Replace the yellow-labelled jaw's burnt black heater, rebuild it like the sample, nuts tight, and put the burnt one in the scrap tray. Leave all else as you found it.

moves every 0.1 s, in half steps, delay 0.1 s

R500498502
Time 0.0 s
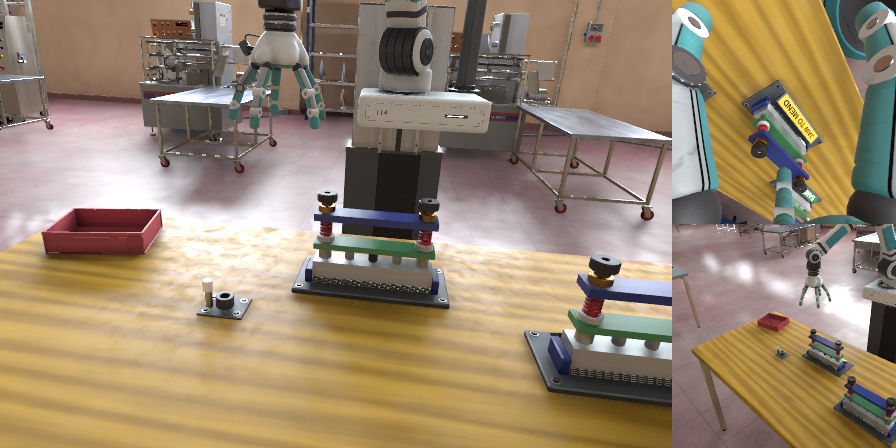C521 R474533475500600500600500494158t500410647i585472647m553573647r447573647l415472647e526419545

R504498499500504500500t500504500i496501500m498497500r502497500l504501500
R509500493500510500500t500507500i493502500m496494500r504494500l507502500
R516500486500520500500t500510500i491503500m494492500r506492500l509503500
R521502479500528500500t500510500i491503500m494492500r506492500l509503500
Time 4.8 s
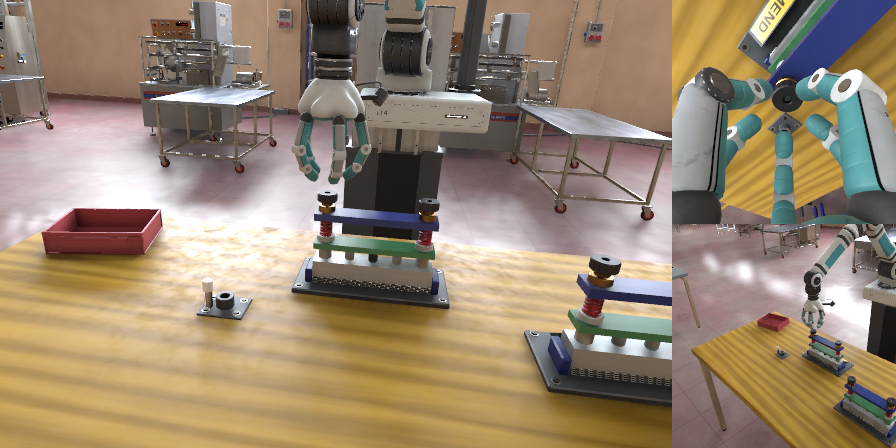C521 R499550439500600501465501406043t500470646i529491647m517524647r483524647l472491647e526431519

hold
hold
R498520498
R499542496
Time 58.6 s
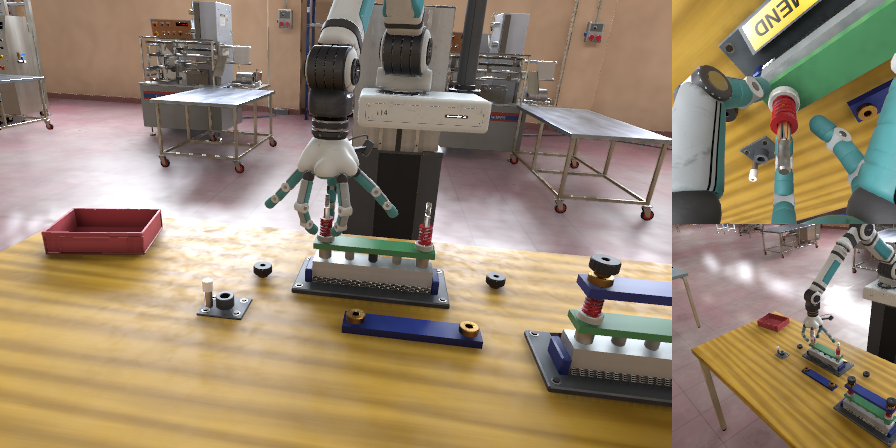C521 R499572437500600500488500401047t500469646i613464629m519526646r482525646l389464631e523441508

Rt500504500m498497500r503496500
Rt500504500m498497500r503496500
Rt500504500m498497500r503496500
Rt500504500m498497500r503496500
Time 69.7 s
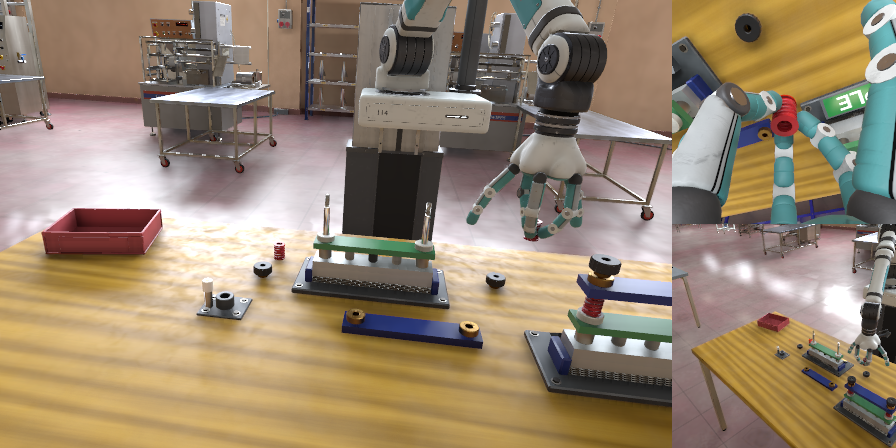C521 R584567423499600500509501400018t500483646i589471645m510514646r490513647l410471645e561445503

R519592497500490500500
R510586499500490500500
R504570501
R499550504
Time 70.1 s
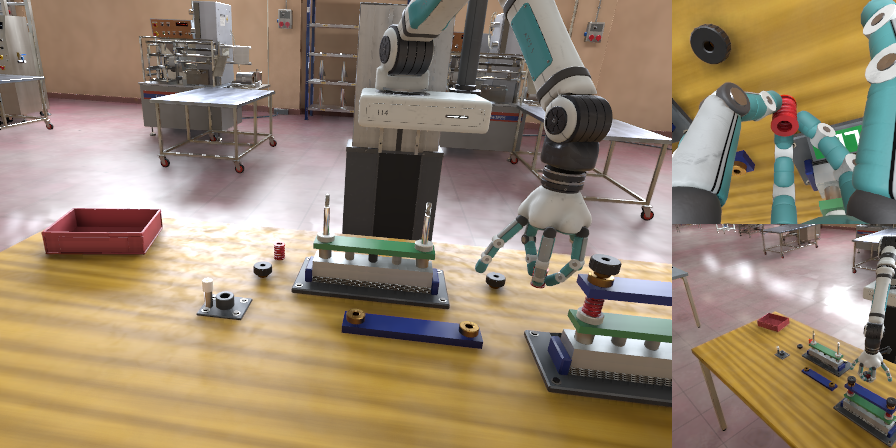C521 R589587422499600501517501402018t500483646i589471645m510514646r490513647l410471645e566458495

R498532502
R498520502
R498510502
hold
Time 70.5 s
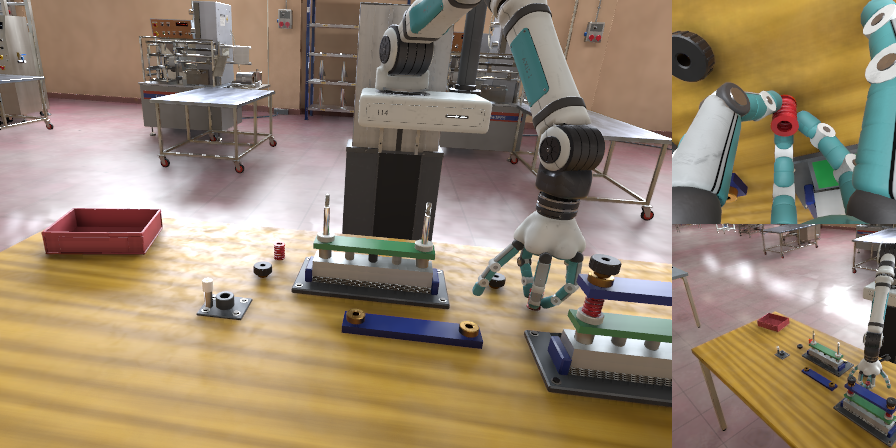C521 R589596422500600501518501402018t500483646i589471645m510514646r490513647l410471645e567463493

hold
hold
hold
R500500502t500508496m497494497r505494496l501500500
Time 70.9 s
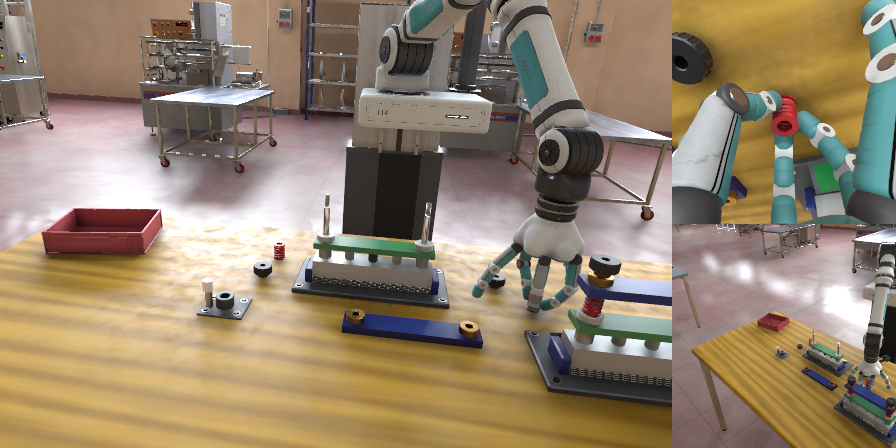C521 R589597422500600500518500402018t500483646i589471645m510514646r490513647l410471645e567464492

Rt500503499m499498499r502498499l501500500
Rt500499500m500501500r499500500l499500500
Rr499500500l499500500
Rt500499500m500501500r499501500
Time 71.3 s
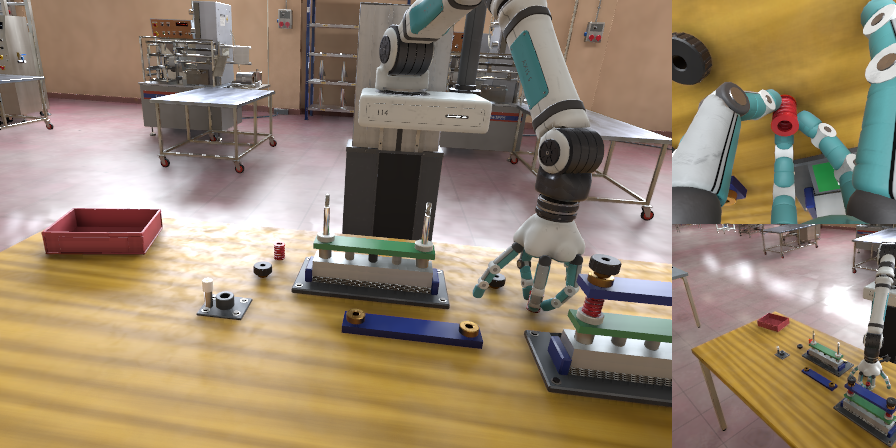C521 R589597422500600500518500402020t500482647i589471645m511515646r490514647l410471645e567464492

Rm501501500
Rt500497500m502503500r498503500
R498492502t500493500i508497496m504505500r496506500l493498496
R498462502t500490499i515495491m506508500r494508499l487496492
R497430504t500489500i516495490m507509501r493509500l485495490
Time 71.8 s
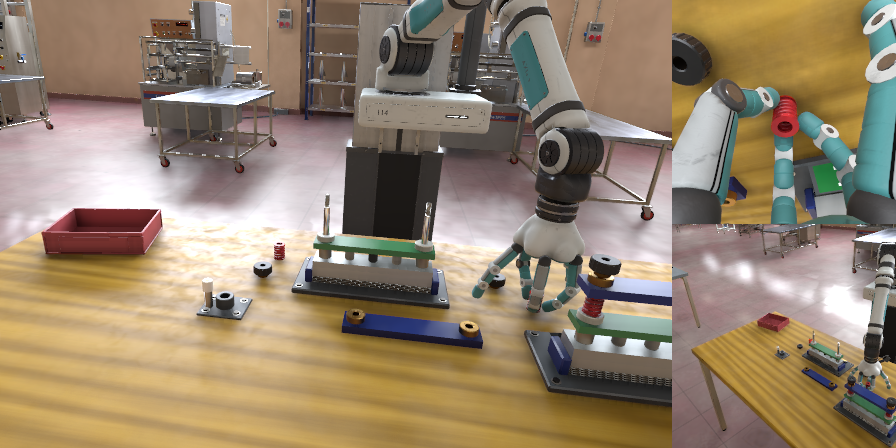C521 R589597422500600500518501402027t500478647i590470644m513518646r488517647l409470644e567464492

R492406503498504500500t500489500i514496490m507510500r493510500l487496491
R483396506500508500500t500493500i510497493m505506500l491497493
R469394508500510500500i507498494m502503500l493498495
R452398510500510500500m501501500l495498496
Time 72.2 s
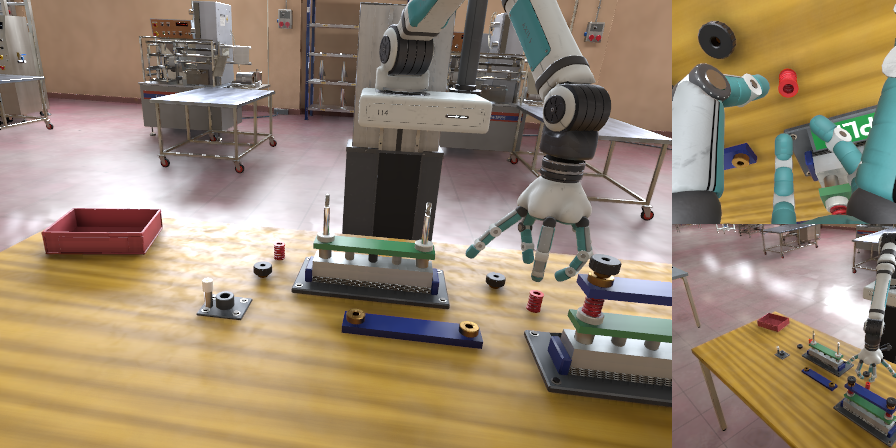C521 R587578422500600500515500401053t500465647i608465633m520528647r480527647l393465634e564452499

R436406511502510500500i502499498l497499497
R425416516502510500500
R415428518500510500500l498499498
R404438519500510500500
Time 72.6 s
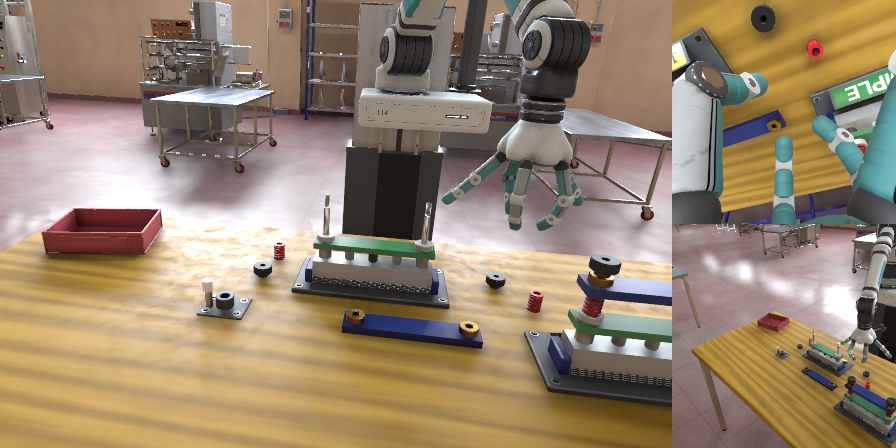C521 R575558424500600500508500400056t500464646i612463629m521529647r479529647l390464632e556439508

R398452520502510500500
R394462522502510500500l499500499
R392474521500510500500
R390484523500510502500
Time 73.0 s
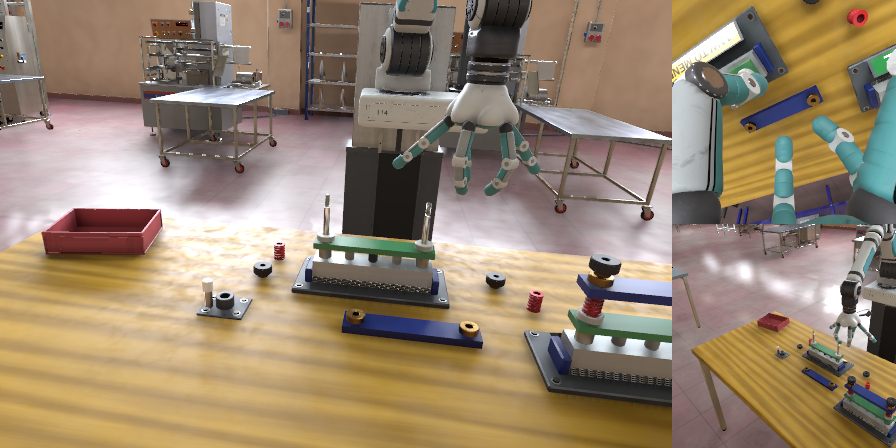C521 R553547428500600500500500400056t500464646i612463629m521529647r479529647l387463629e547432515

R390498523500510502500
R392516521500510500500
R409544518500510500500
R431568515500508502500
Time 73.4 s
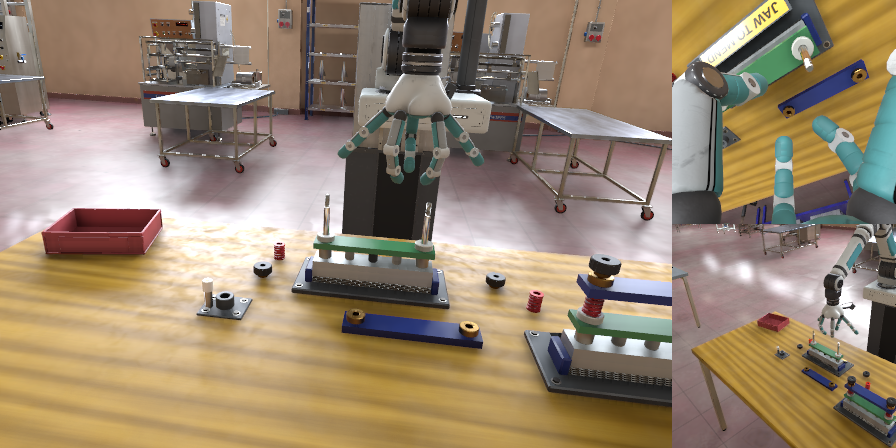C521 R529547432501600500492500400056t500464646i612463629m521529647r479529647l388463629e538430518

R462576509500506502500
R487576504
R500576502
R500574502
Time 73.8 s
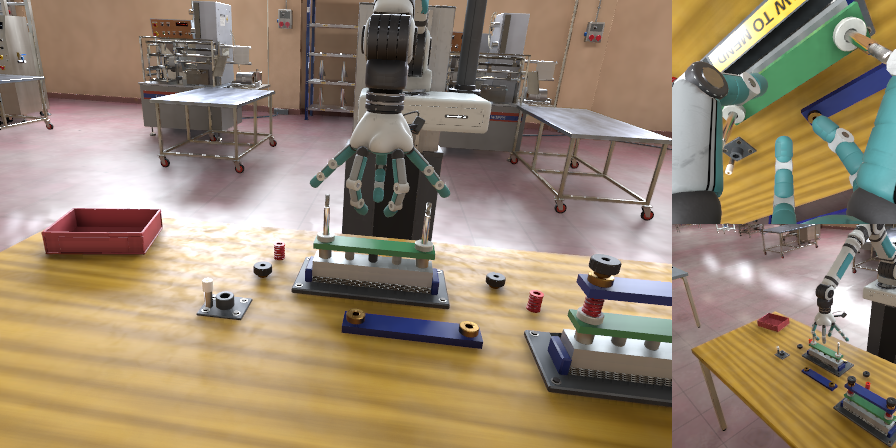C521 R520563434500600500488500401056t500464646i612463629m521529647r479529647l387463629e533435512

R500564502
R500552502
R500536502
R500524502
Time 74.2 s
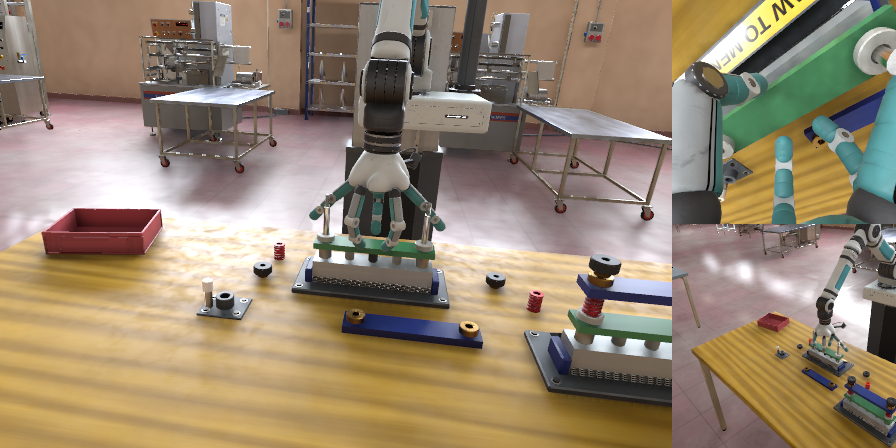C521 R520578434500600500488500401056t500464646i612463629m521529647r479529647l387463629e532442505

R500510502
hold
hold
R498498502
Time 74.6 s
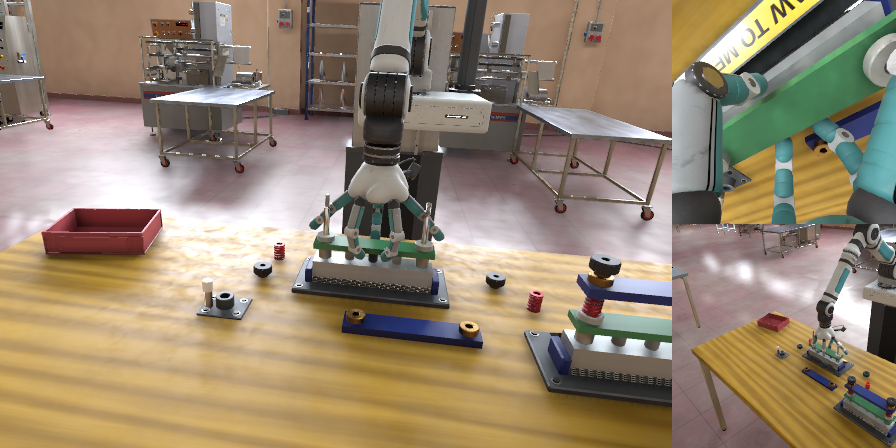C521 R520581434500600500488500401056t500464646i612463629m521529647r479529647l387463629e532444503

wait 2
R500500502t500503500m498497500r502497500
Rt500505500m497496500r503496500
Rm497496500r503496500
Rt500505500m497496500r503496500
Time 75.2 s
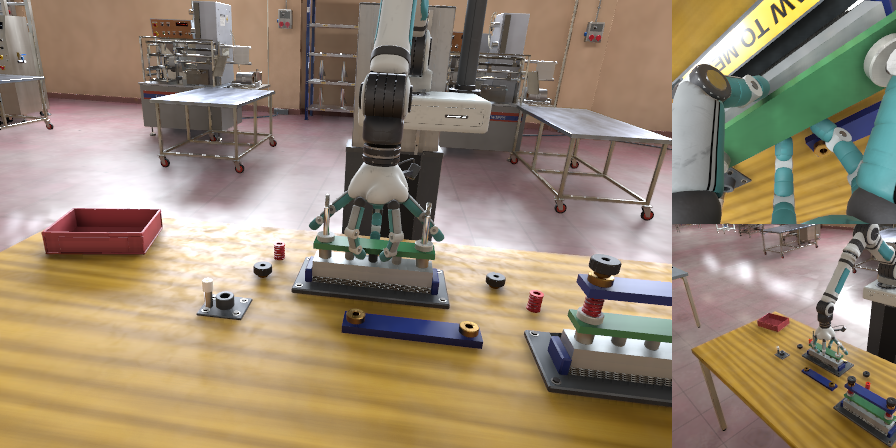C521 R520581434500600500488500401049t500468646i612463629m519526647r481526647l387463629e532444503

Rt500505500m497496500r503496500
Rt500501500m499499500r501499500
Rt500506497i498501502m496495497r504495497l502501502
Rt500512494i494502505m493490495r507490495l506502505
Rt500516492m492488493r509487493
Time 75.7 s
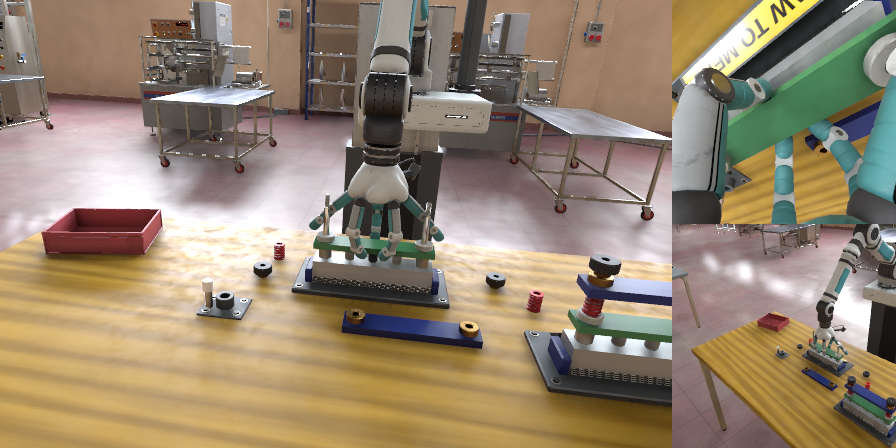C521 R520581434500600500488500401044t500470646i612464630m517524647r483524647l388464630e532444503

Ri494502505r508488494l506502505
Rt500516493i494502505m492488494r508488494l506502505
Ri494502505m493488495r507488494l506502505
Ri494502504l506502504
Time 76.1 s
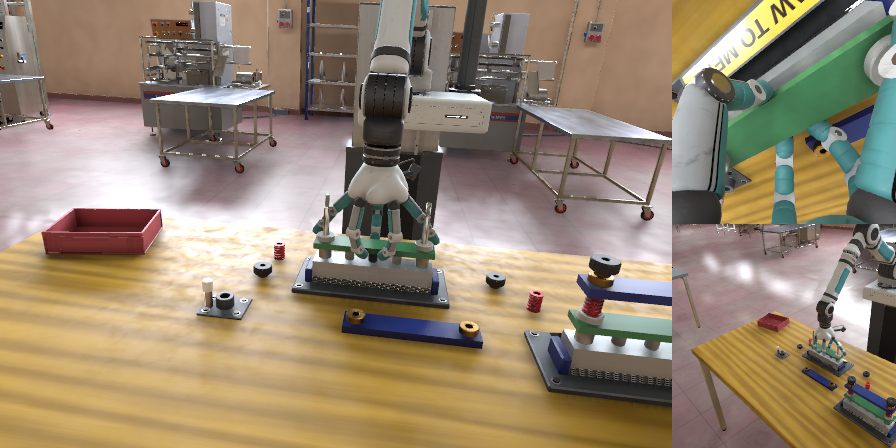C521 R520582434500600500488500401042t500471646i604466636m516524646r484524646l396466637e532444503

Ri494502504l506502504
R498486502i494502504l506502504
R498472502i493502504l506502504
R500454502
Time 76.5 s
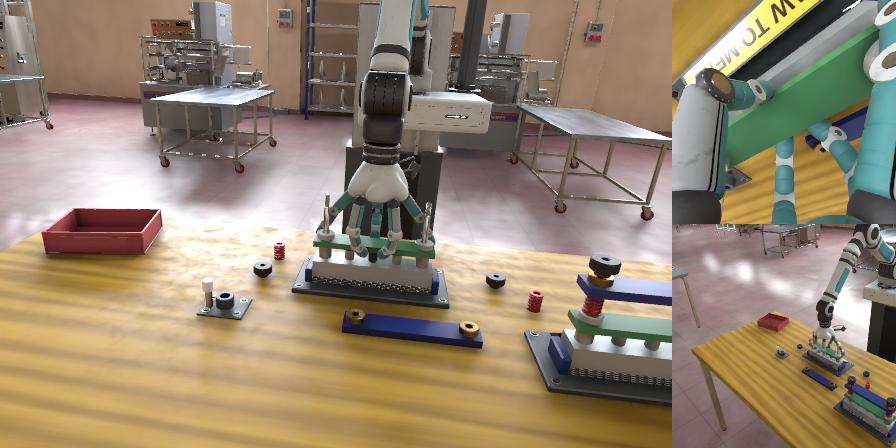C521 R520580434500600500488500401042t500471646i597468641m516524646r483524646l403469641e532444503

R500438502
R500430502i496502502m494487494r507487494l502500501
R500428502
R500430502
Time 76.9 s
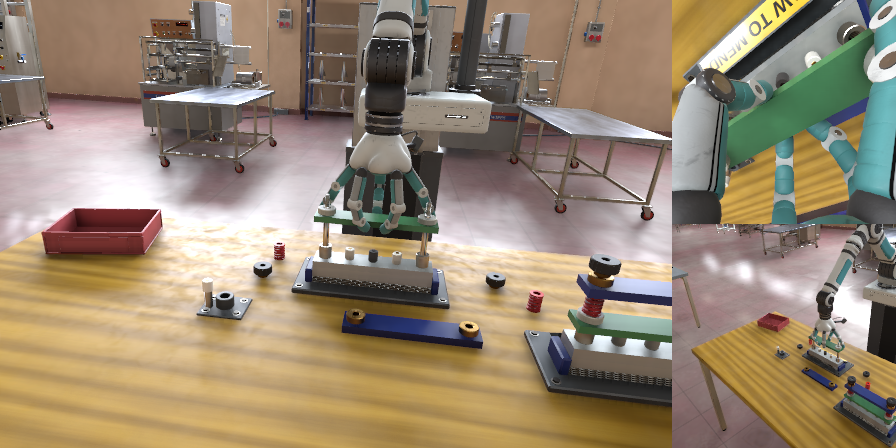C521 R520567434500600500488500401042t500471646i594469643m516524646r483524646l405469643e533438509

R498436502i496502502r506487494
R498448502
R500462500
R501468494
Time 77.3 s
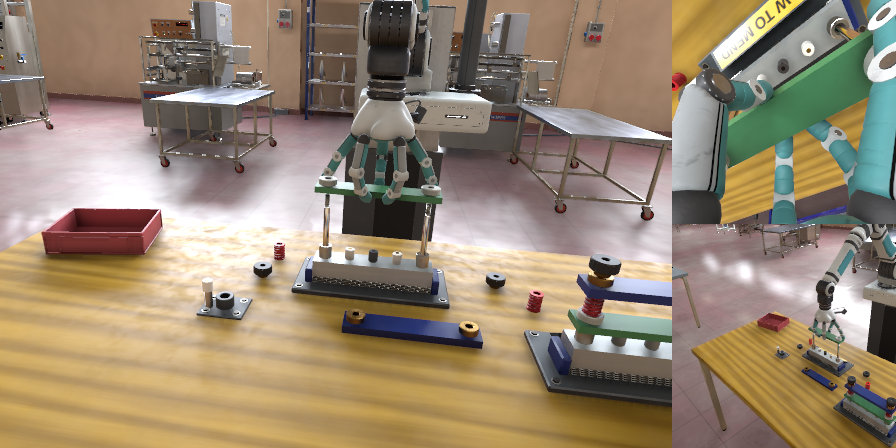C521 R520555434500600500488500401042t500471646i592469643m516524646r483524646l405468643e534432515

R504470484
R516482460
R525502437
R529528421
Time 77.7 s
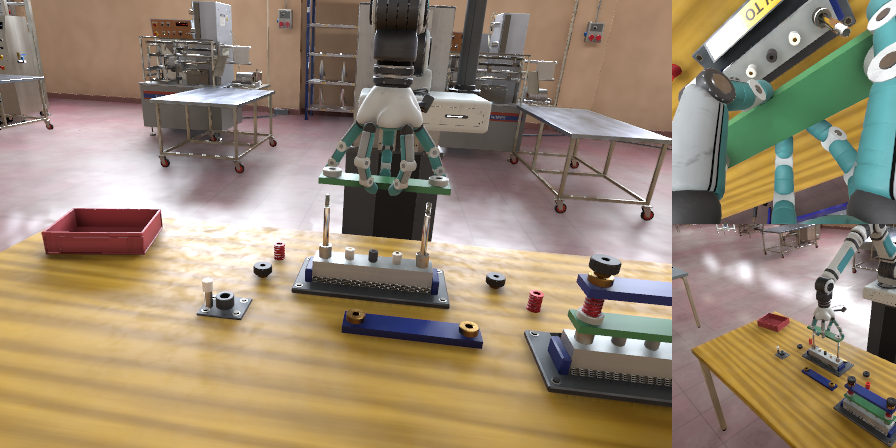C521 R523551428500600500488500401042t500471646i592469644m516524646r483524646l405468642e535433514

R529546419
R530560425
R525570433
R522580441m495486494
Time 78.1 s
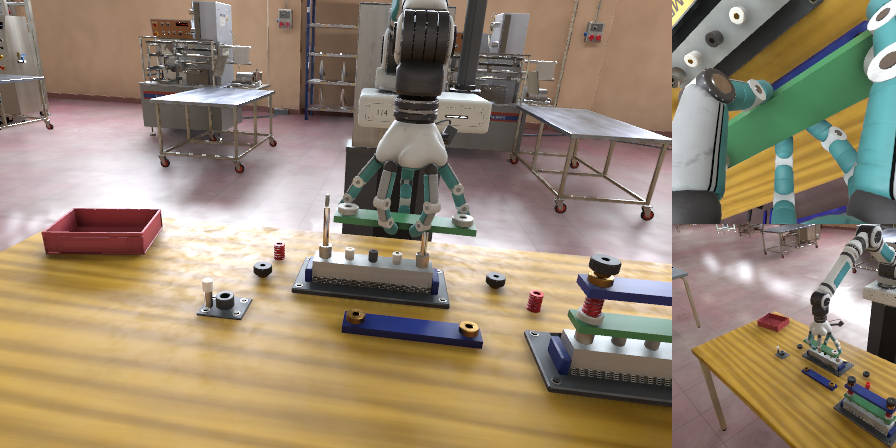C521 R529563410500600501488501401042t500471646i592469644m516524646r483524646l405468643e537446500

R517586450
R513592465
R507590481
R503572492
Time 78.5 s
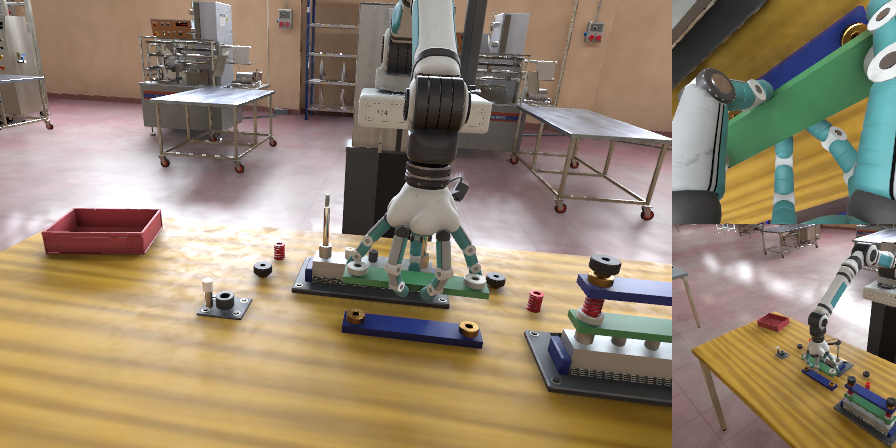C521 R533583400500600501488501401042t500471646i592469644m516524646r483524646l405468643e538465489

R500552500
R498532502
R497520504
R498508502
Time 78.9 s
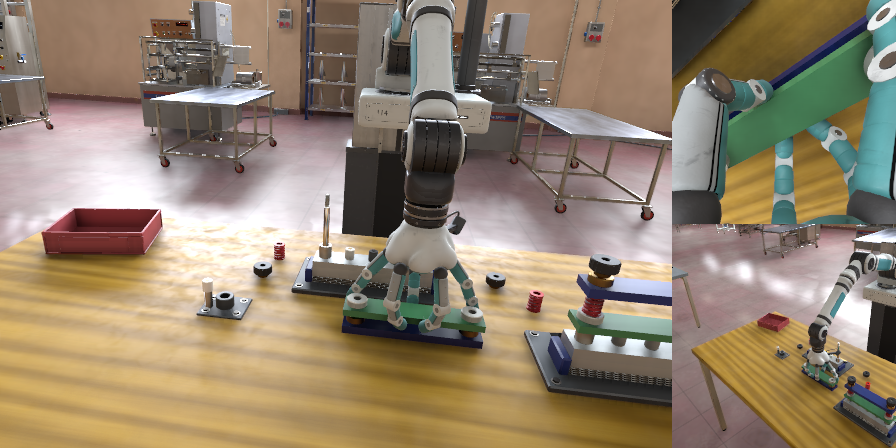C521 R533594400500600500488500401042t500471646i592469644m516524646r483524646l405468643e538474485

hold
hold
R498500502t500512495m496489496r504490496
R498502502t500504499i499500500m499496499r501497499l500501500
Rt500499500i500500501m500501500r500501500l501500500
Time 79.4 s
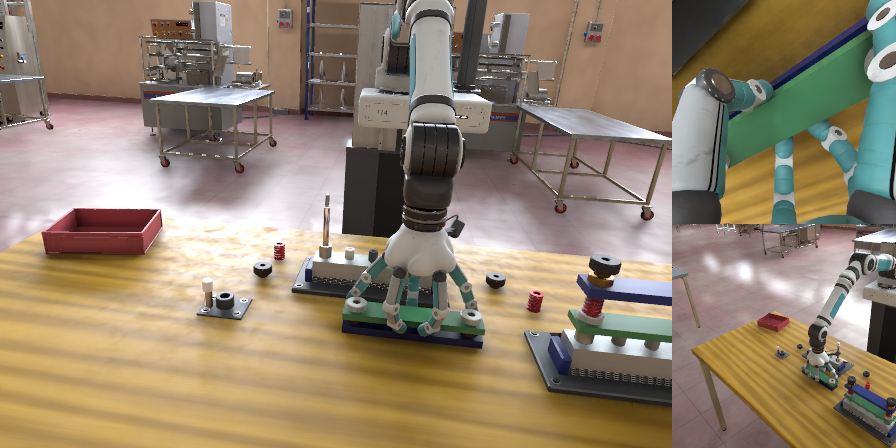C521 R533595400500600500488500401042t500471646i592469643m517524647r483524646l405468643e538475485

Ri500501500l501500500
Ri499501500m501501500r499500500l500500501
Rt500499500i500501500r499500500l501501501
R499500504t500497500i499501500m502502500r498502500l500501500
R499494504t500495500i499501501m503503500r497504500
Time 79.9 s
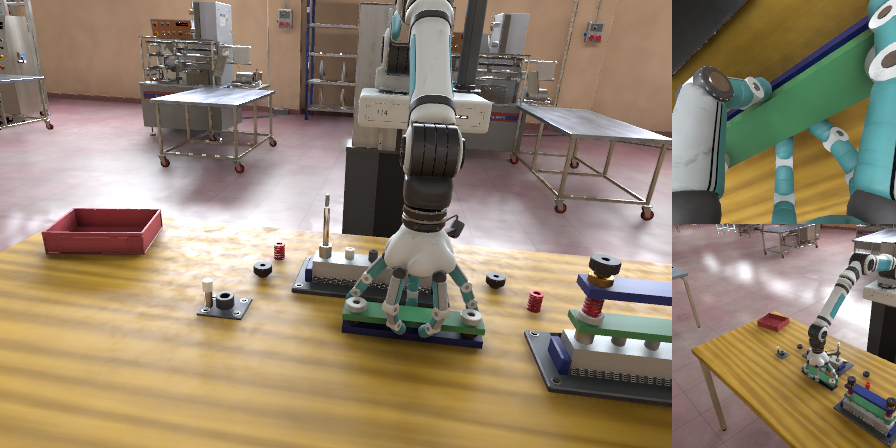C521 R533595400500600500488500401046t500469647i593469643m518525647r482525647l405468643e538475484

R500470502t500497500r496504500
R500440502r498502500
R497414506i508498496m501501500l493498496
R494402513i513496492l488496492
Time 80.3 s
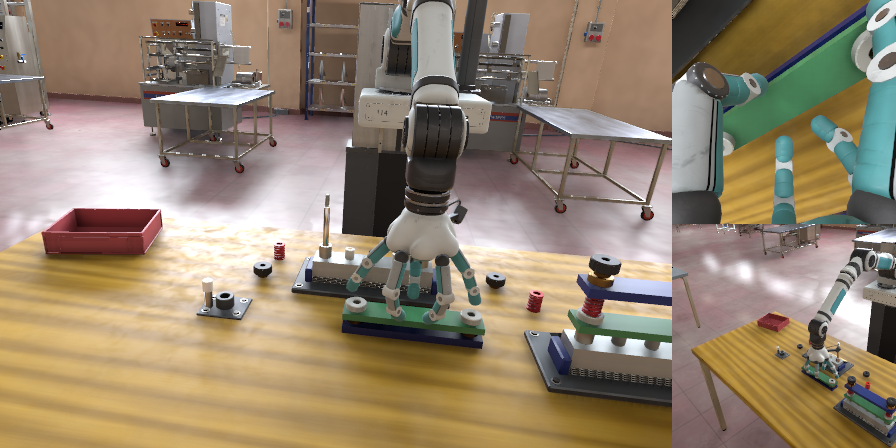C521 R533586400500600500488500401054t500465647i592469644m520528647r479529647l405469642e538470486

R490398525i513496491l488496491
R487402539t500499500i511497492l492498494
R479410552i509498493l493498494
R475422565i506498495
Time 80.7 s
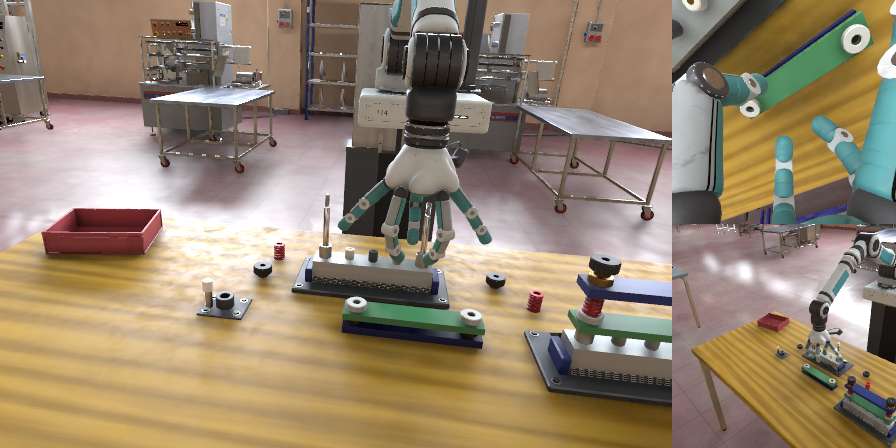C521 R531565406500600499488499401055t500465647i608465634m520529647r479529647l392465633e538455494

R471438579i503499497l497499497
R466452588
R465472590
R468492586i503499497l497499497
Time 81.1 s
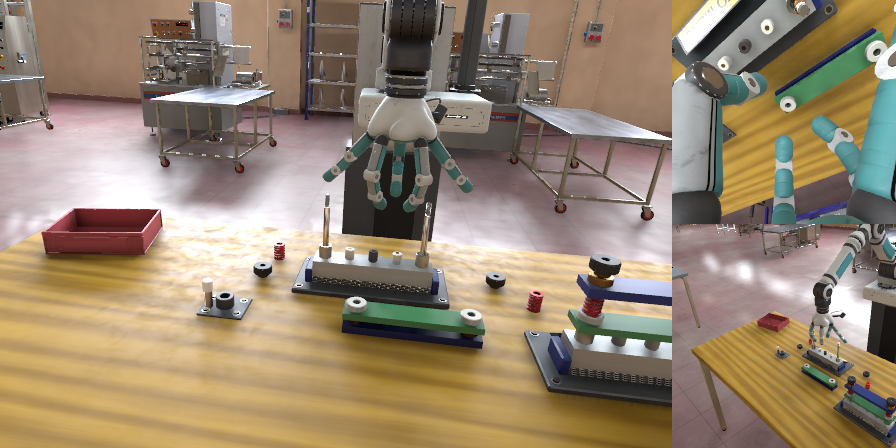C521 R525553423500600499488499401055t500464647i610464631m521529647r479529647l389464631e536438508

R477508563
R485516538l497499497
R494512517
hold
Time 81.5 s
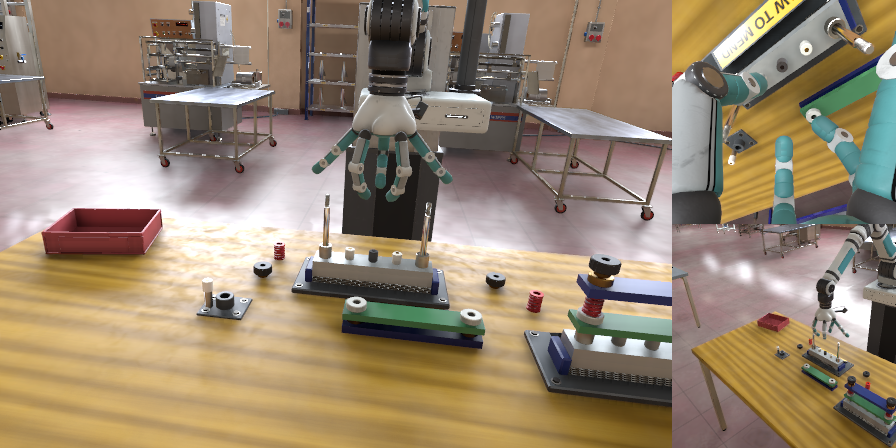C521 R520555435500600500488500401055t500464647i612464630m521529647r479529647l388464630e534432516

hold
R498518502t500502500i501500499m499498500r501499500l499500499
R498542502t500505500m497495500r503496500
R500558502t500508500m495493500r505493500
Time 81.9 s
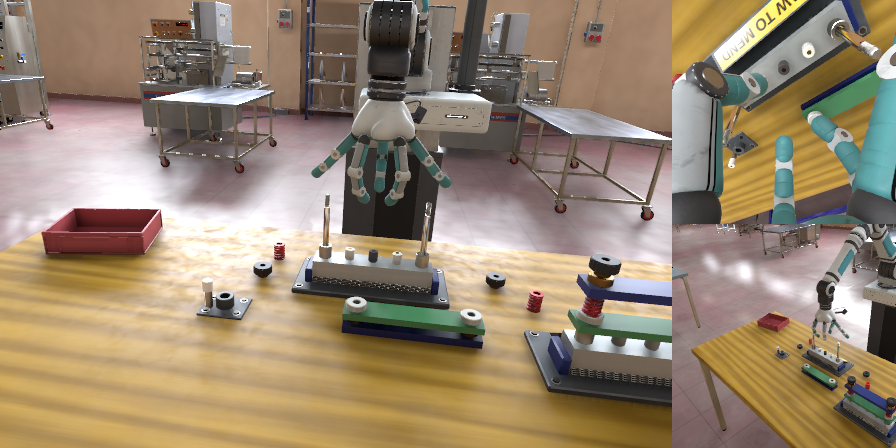C521 R520558435500600500488500401053t500465647i611464631m520528647r480528647l389464631e534432515

R500562502t500510500m494491500r506491500
R499564504t500511500m494491500r507491500
R497564504t500505500m496495500r503496500
R498558502t500505500m497496500r503496500
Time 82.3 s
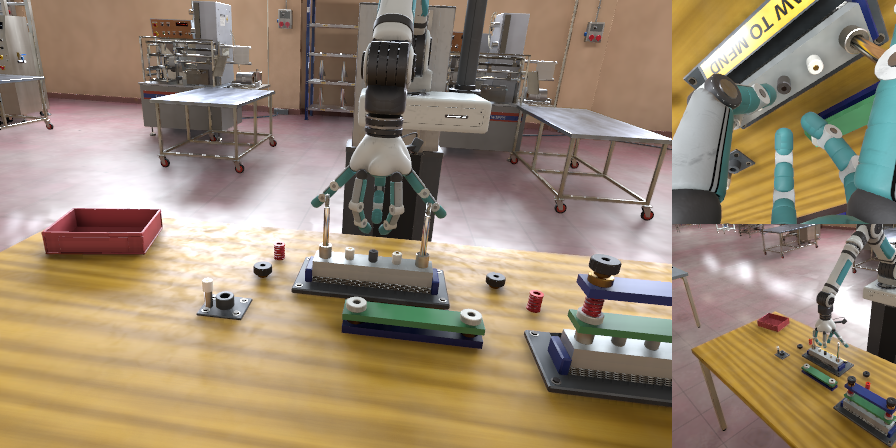C521 R520572435500600500488500401030t500477647i611464631m514518647r486519647l390464631e533438509

R500550502t500504498i501499498m497496498r502496498
R500538502t500501500i502499498m499499500r501499500
R500528502t500501500i503499497r501499500l497499497
R500514502t500500501
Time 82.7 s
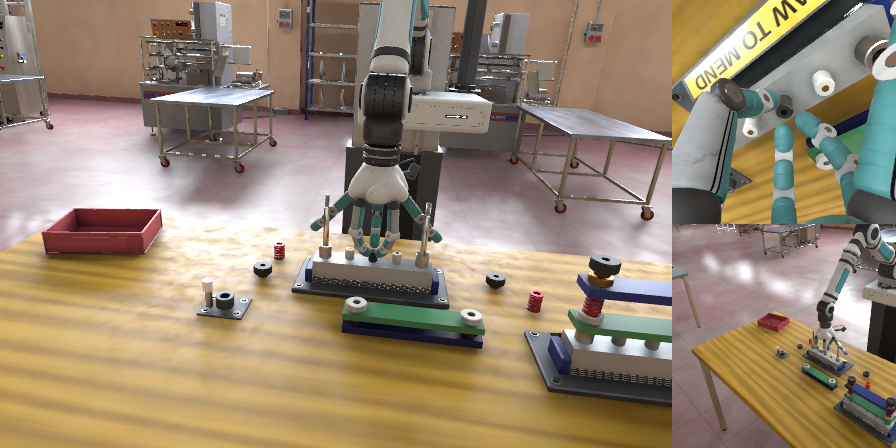C521 R520582435500600500488500401024t500480646i610464632m511515647r488516646l390464631e532444503

hold
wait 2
R498498502t500504500i502499498m497496500r502497500l498499498
R498500502t500505500m496495500r503496500
Rt500505500m496495499r503496500
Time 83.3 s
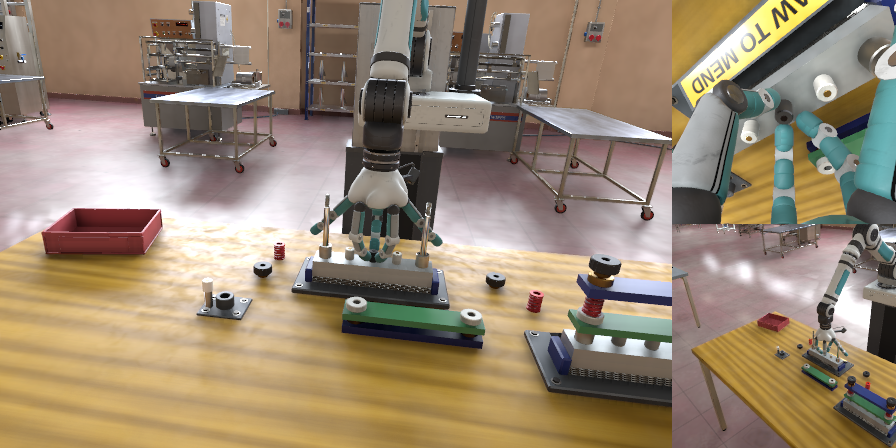C521 R520584435500600500488500401022t500482647i611464631m511516647r489516647l389464631e532445502

Rt500505500m496495499r503496500l499500499
Rt500500499m499499499r503496500
Rt500506496m496495496r503496497
Rt500518488i498501502m490486489r509487490l502501501
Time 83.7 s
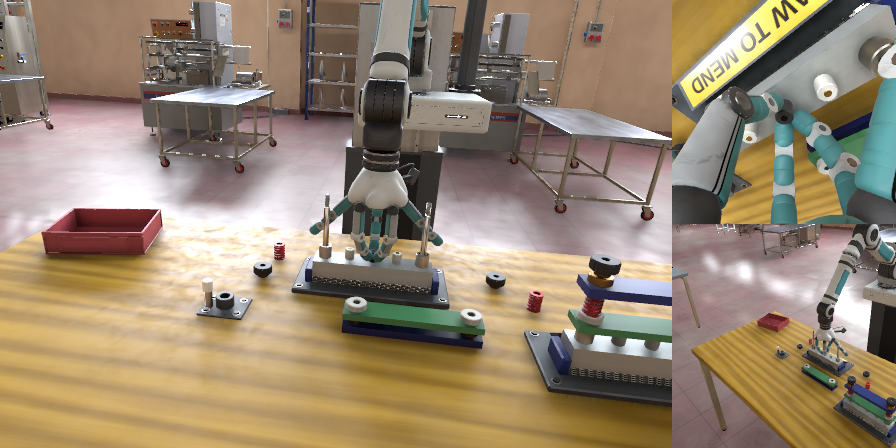C521 R520584435500600500488500401014t500485647i612463630m509512648r492512648l388464630e532445502

Rt500524484i495502505m487481486r512483486l505501504
Rt500523485i492503507l507502506
R500494502t500522486i493503506m488483487l505502504
R500486502i494502505l503501503
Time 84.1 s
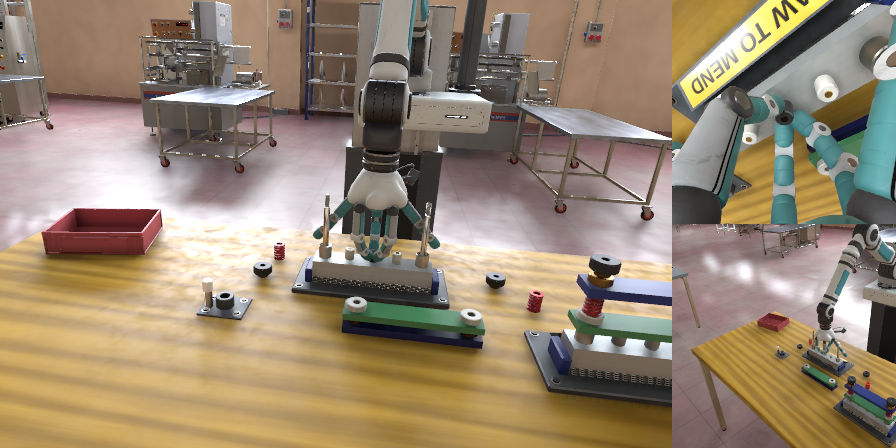C521 R520584435500600500488500401011t500487646i606465635m508511646r492511646l396466637e532445502

R500474502t500523484i495502504m487481485r512483486l503501502
R500456502t500526481m485479483r514481484
R498442502t500528479m484477481r515479482
R498424502t500529477m483476479r516478480
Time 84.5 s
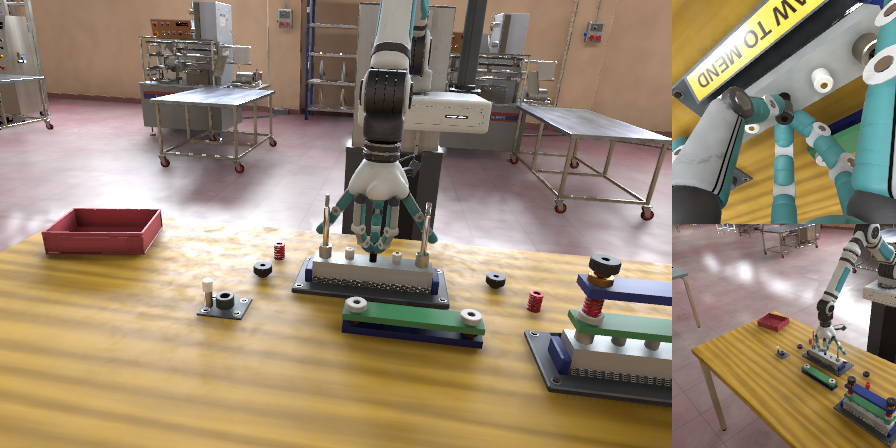C521 R520579435500600500488500401011t500487646i601468639m508511646r492511646l402468641e532443504

R500404502
R500402502t500529478i499500500l498499498
R496414501
R475422509502498500500
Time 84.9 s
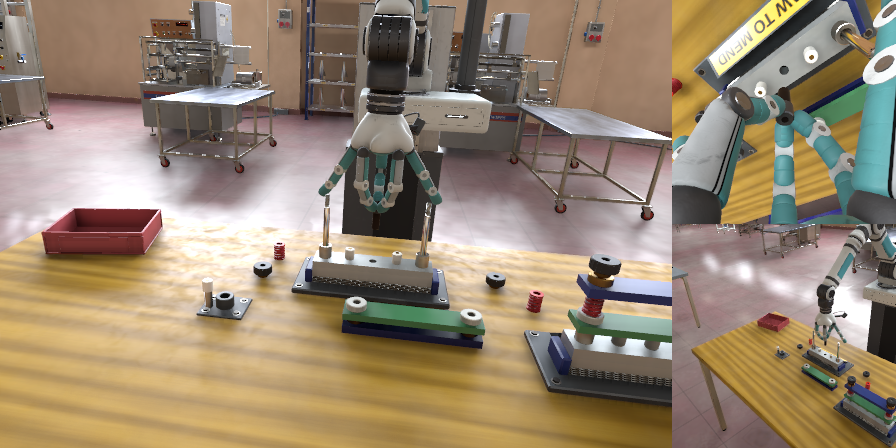C521 R520559435500600499488499401010t500488646i599468640m508511646r493511646l404469642e534434513

R449424517502496500500t500528478i496501502
R422438526500496500500i494502503
R405458531500496500500
R396476534i495502503m484475479
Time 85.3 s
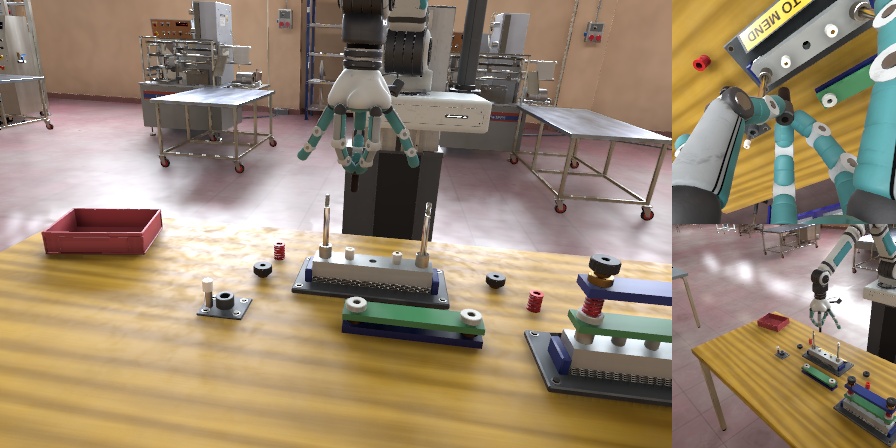C521 R507545439500600500490500400010t500488646i595469642m508511646r493511646l405469643e531428521

R394484534500496500500i495502503
R394490534
R394496536500498500500
R396502536500496500500t500524484m486479484r513481485l496499497
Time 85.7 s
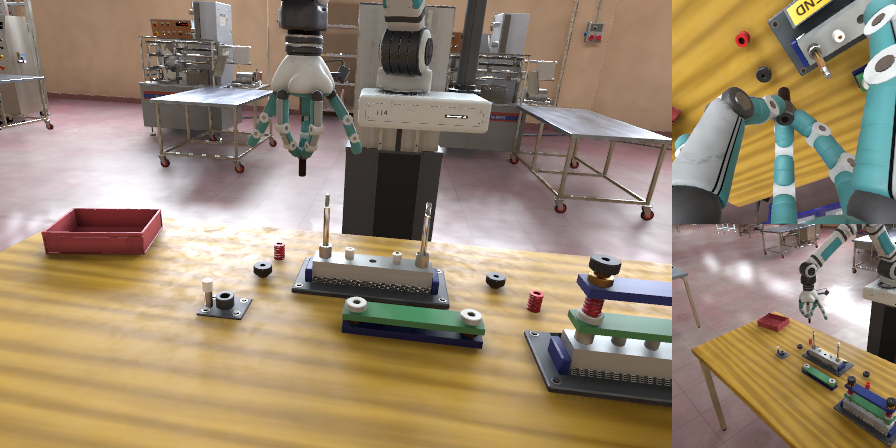C521 R485542445500600500493500400010t500488646i590471645m508511646r493511646l405469643e523428525

R394504534t500521485i499500500m487480485r512483486
R394506534502496502500t500520487m488481486r512484487
R396508534l495498497
R398512534500496502500t500522485m487480485r512483486
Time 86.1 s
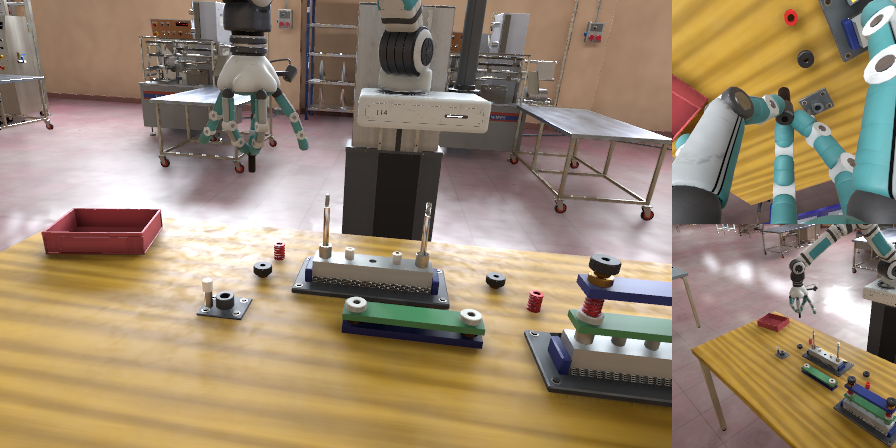C521 R461544453501600500496500400010t500487646i589471645m508511647r493511646l406469644e514431525

R396514534t500521486m488482486r512484487
R396518534500498502500
R398522534500496500500
R400524535500496500500t500522485m487480485r512483486l499500499
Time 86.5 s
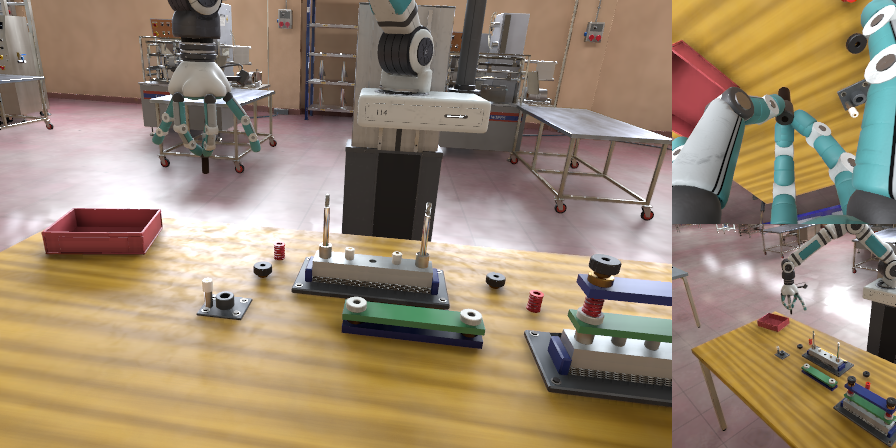C521 R438547459500600500498500400011t500487646i589471645m508511647r493511646l401468641e503437525

R401526533500496502500t500521486m488481486r512484487
R403530533t500522485m487480485r512483486
R405536533500498502500
R407542532500496502500
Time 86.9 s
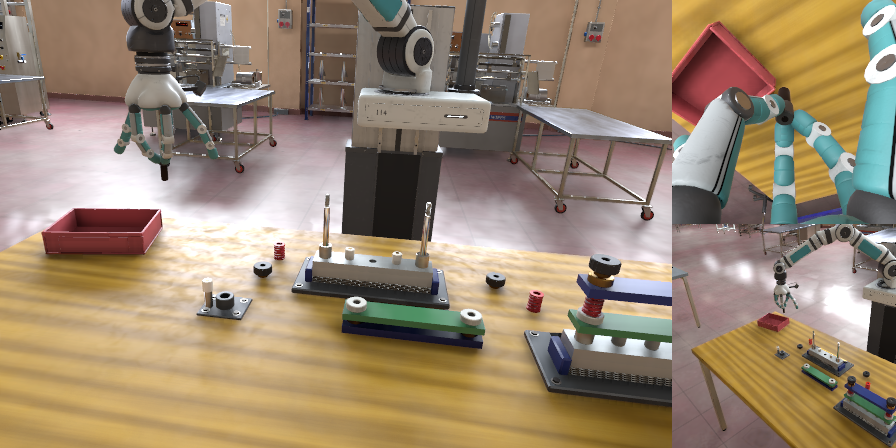C521 R416554466501600500501500400010t500487646i589471645m508511646r493511646l404469643e490447524

R411548530t500525483m486478483r514481484
R422558526500498502500t500527480m484476480r516479482
R434564521500496502500t500529478m484475479r516478480
R460556515
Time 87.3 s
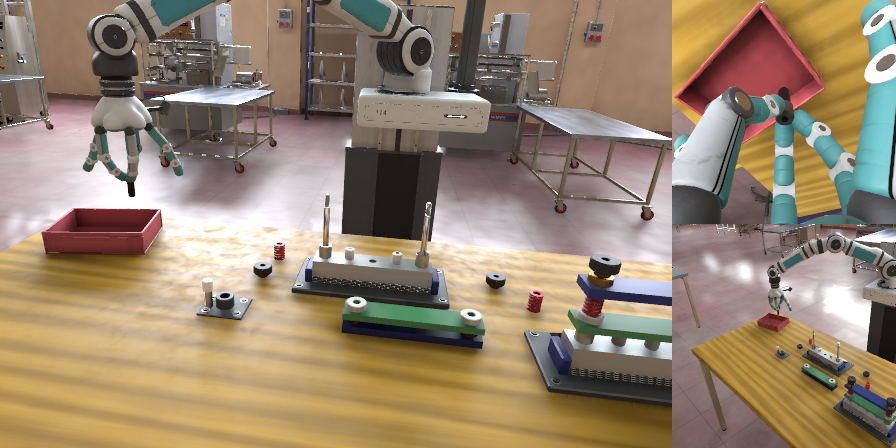C521 R397566472501600500503500400010t500487646i589471645m508511646r493511646l405469643e477463524

R485540508
R497520504
Rt500524483i499500500m486479483r514482485l496499498
Rt500520487m488481486r512485488
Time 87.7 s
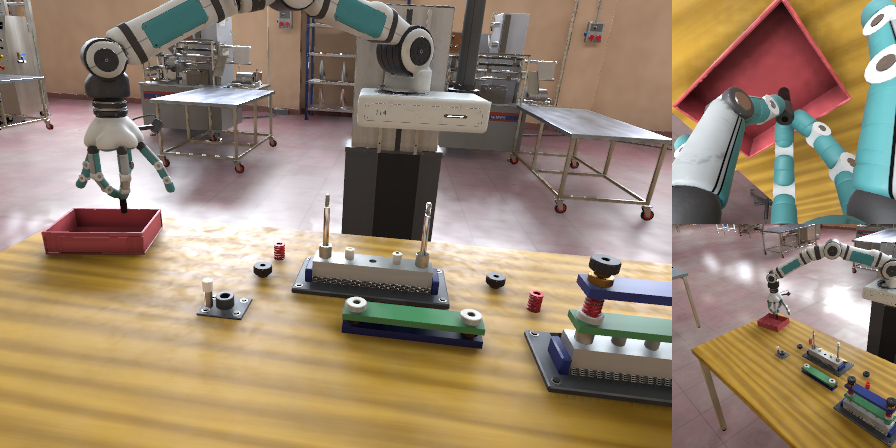C521 R393574473500600500504500400010t500487646i589471645m508511646r493511646l405469643e473472524

hold
Ri501500500
hold
R504496501
R506496501
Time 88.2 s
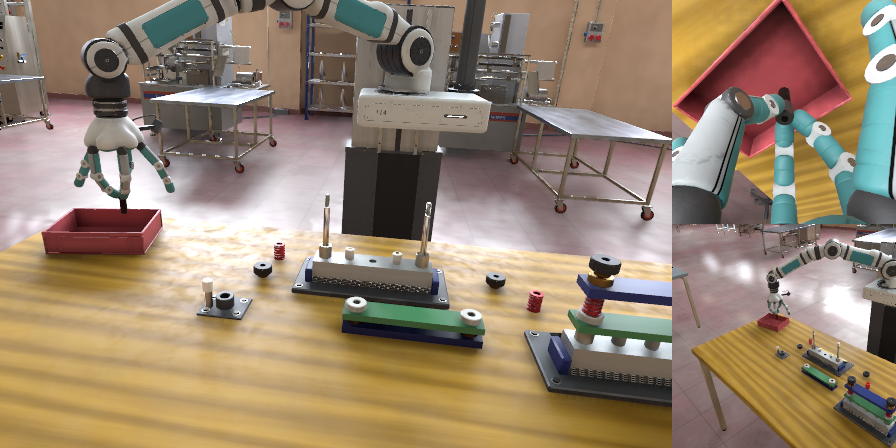C521 R393574473500600500504500400010t500487646i589471645m508511646r493511646l401468641e473472524

hold
hold
hold
R502512502
R502532502
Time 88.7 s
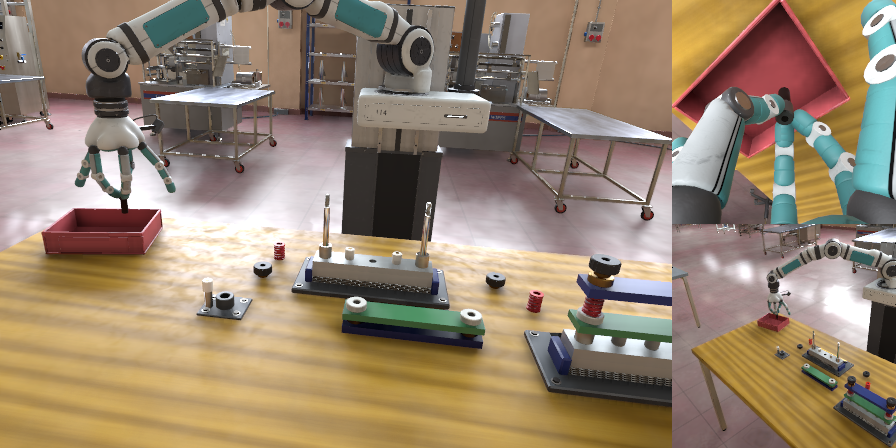C521 R394574473500600500504500400010t500487646i589471645m508511646r493511646l401468641e473472524

R502550502
R502554502
R502544502
R502528500
